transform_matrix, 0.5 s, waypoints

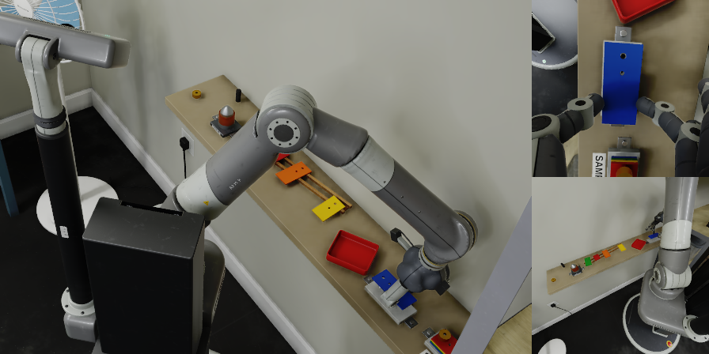R 127 -516 943, 16 14 -98, 73 -69 2, 40, tips 0 -33 175, 30 101 174, 0 30 177, -30 101 174. Base. Camera -862 -267 2268, 69 6 -72, 17 -98 8
matrix: 0.668 0.727 0.158 0.127 0.714 -0.686 0.137 -0.516 0.208 0.021 -0.978 0.943; gripper: 0.040; thumb: 0.000 -0.033 0.175; index: 0.030 0.101 0.174; middle: 0.000 0.030 0.177; ring: -0.030 0.101 0.174
base: 0.000 0.000 0.000

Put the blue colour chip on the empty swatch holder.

matrix: 0.668 0.727 0.161 0.128 0.717 -0.686 0.125 -0.516 0.202 0.031 -0.979 0.936; gripper: 0.025; thumb: 0.000 -0.024 0.174; middle: 0.000 0.017 0.174; ring: -0.030 0.100 0.174
